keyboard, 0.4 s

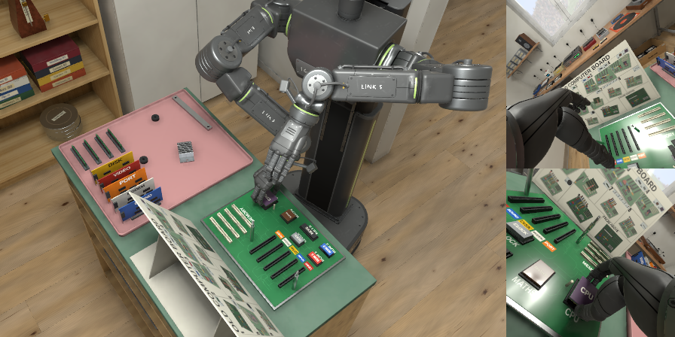R 92 1163 836, -1 100 0, -79 -1 -62, 41, tips 13 13 105, 19 66 105, 5 66 105, -8 35 50, -18 34 45. L 99 872 723, 0 100 0, 61 0 80, 81, tips 13 10 103, 18 -89 104, 3 -90 105, -11 -90 102, -24 -88 86. Base. Camera 1202, 3 78 63, 100 -4 0

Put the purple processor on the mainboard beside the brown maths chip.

R> a2 w1 x15 thumb -1 -1 -1
